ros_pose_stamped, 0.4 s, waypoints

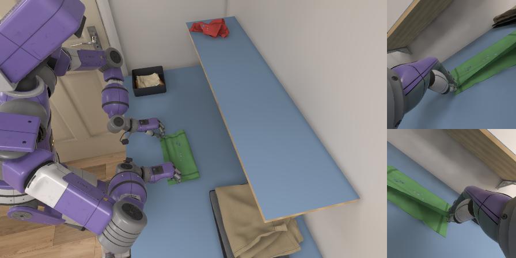R 436 -102 797, 42 3 -90, 90 6 43, 0, tips 13 39 126, 21 50 126, 4 49 126, -13 47 122. L 412 141 781, 42 4 -91, -90 -9 -42, 0, tips 16 -41 125, 22 -52 126, 4 -48 127, -13 -47 122. Base. Camera 416 -625 1700, 13 64 -76, 97 -23 -3
right_pose: {position: {x: 0.4362, y: -0.1016, z: 0.7968}, orientation: {x: 0.665, y: 0.714, z: 0.160, w: 0.149}}
right_gripper: {position: 0.0000}
right_thumb: {thumb_x: 0.0132, thumb_y: 0.0388, thumb_z: 0.1257}
right_index: {index_x: 0.0205, index_y: 0.0503, index_z: 0.1255}
right_middle: {middle_x: 0.0041, middle_y: 0.0494, middle_z: 0.1260}
right_ring: {ring_x: -0.0128, ring_y: 0.0467, ring_z: 0.1216}
left_pose: {position: {x: 0.4120, y: 0.1409, z: 0.7809}, orientation: {x: -0.725, y: 0.655, z: -0.145, w: 0.158}}
left_gripper: {position: 0.0000}
left_thumb: {thumb_x: 0.0157, thumb_y: -0.0413, thumb_z: 0.1251}
left_index: {index_x: 0.0217, index_y: -0.0520, index_z: 0.1261}
left_middle: {middle_x: 0.0039, middle_y: -0.0484, middle_z: 0.1266}
left_ring: {ring_x: -0.0129, ring_y: -0.0466, ring_z: 0.1216}
base: {forward: 0.0000, left: 0.0000, turn_left: 0.000}

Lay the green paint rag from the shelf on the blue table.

right_pose: {position: {x: 0.4249, y: -0.1031, z: 0.7899}, orientation: {x: 0.671, y: 0.707, z: 0.161, w: 0.153}}
right_thumb: {thumb_x: 0.0164, thumb_y: 0.0590, thumb_z: 0.1189}
right_index: {index_x: 0.0197, index_y: 0.0397, index_z: 0.1213}
right_middle: {middle_x: 0.0045, middle_y: 0.0444, middle_z: 0.1235}
left_pose: {position: {x: 0.4120, y: 0.1413, z: 0.7808}, orientation: {x: -0.725, y: 0.654, z: -0.145, w: 0.158}}
left_thumb: {thumb_x: 0.0170, thumb_y: -0.0583, thumb_z: 0.1188}
left_index: {index_x: 0.0201, index_y: -0.0408, index_z: 0.1217}
left_middle: {middle_x: 0.0044, middle_y: -0.0426, middle_z: 0.1235}
base: {forward: -0.0001, left: -0.0002, turn_left: 0.000}
